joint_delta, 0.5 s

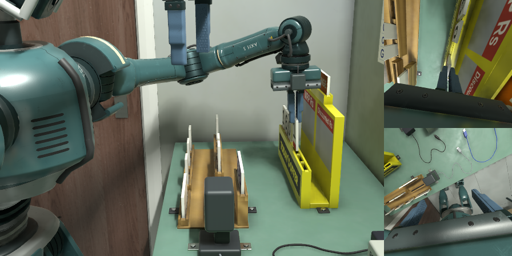R joints 145 12 -104 83 -37 98 -112, 352 -8 398, 0 0 -100, 0 -100 0, 110. L joints 76 67 -56 87 -98 109 -58, 469 446 173, 4 1 -100, 96 26 4, 5. Torso joints 379. Base. Camera 560 -674 495, -29 91 -30, 96 29 -3

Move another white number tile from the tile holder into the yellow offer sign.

L476503494506496472504495
